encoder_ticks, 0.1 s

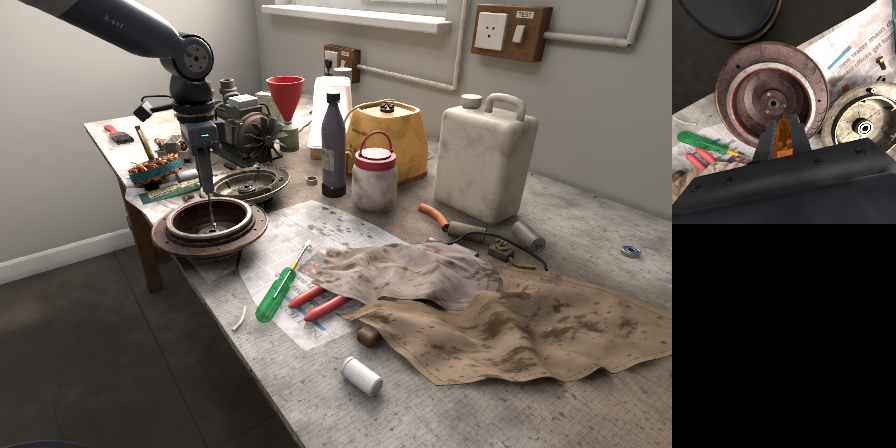R joints -5 50 72 0 58 14, 585 50 128, -1 0 -100, 15 99 0, 19. Torso joints 505. Base. Camera 356 -702 461, 50 71 -49, 82 -57 0
1986,2617,2870,2047,2707,2212,19,505,0,0,2048

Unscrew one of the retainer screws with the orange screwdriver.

1986,2619,2867,2049,2709,2547,0,505,0,0,2048
